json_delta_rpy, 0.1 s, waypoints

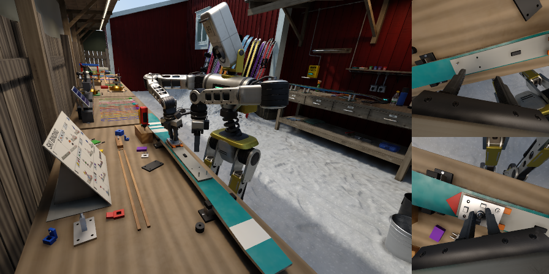R 286 -159 107, -20 -5 -98, -26 96 0, 23. L 351 113 176, 0 0 -100, -68 -74 0, 65. Base. Camera 862 703 515, -64 -68 -36, -74 67 6

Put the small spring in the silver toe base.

{"right": {"position": {"x": -0.6, "y": -0.3, "z": 16.2}, "rotation": {"roll": -0.3, "pitch": 0.5, "yaw": 0.0}}, "left": {"position": {"x": 0.0, "y": 0.0, "z": 0.1}, "rotation": {"roll": 0.1, "pitch": -0.1, "yaw": -0.1}}}
